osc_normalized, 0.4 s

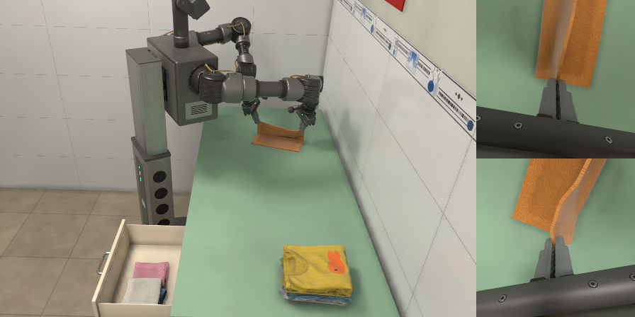R 622 -125 879, 7 28 -96, 10 95 28, 3. L 458 39 885, 35 -8 -93, -75 -62 -23, 2. Base. Camera -548 -1575 1838, 41 74 -53, 88 -47 3

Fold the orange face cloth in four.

[-0.098, -0.093, -0.175, 0.091, -0.071, -0.045, 1.00, -0.122, -0.109, -0.191, 0.023, -0.133, -0.009, 1.00, 0.000, 0.000, 0.000]
